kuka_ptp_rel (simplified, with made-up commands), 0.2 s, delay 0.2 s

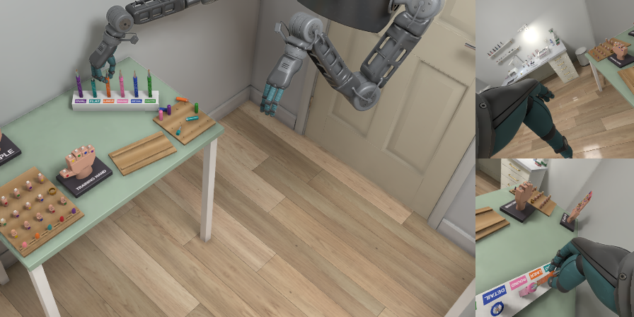R joints 0 44 18 75 44 -60 -5, 470 -644 889, -9 4 -99, 94 -32 -10, 8, tips 15 35 124, 23 58 125, 7 58 125, -10 40 62. L joints 25 -9 -37 120 -16 -115 29, 460 -2 1138, 0 0 -100, -100 0 0, 96, tips 15 12 123, 21 -106 124, 4 -106 125, -13 -107 122. Torso joints 467. Base. Camera 1612 474 2301, -58 -29 -76, -52 85 7

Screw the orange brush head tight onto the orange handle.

R: PTP_REL {A1 4.30, A2 -4.19, A3 -0.31, A4 -0.35, A5 -14.03, A6 -8.05, A7 20.06}
R: GRIP(0.0)
R: SET_thumb({thumb_x 1.0, thumb_y 1.3, thumb_z -1.0})
R: SET_ring({ring_x 0.0, ring_y 1.0, ring_z -1.1})
L: PTP_REL {A1 -0.03, A2 -0.05, A3 -0.07, A4 -0.02, A5 -0.03, A6 0.00, A7 0.06}
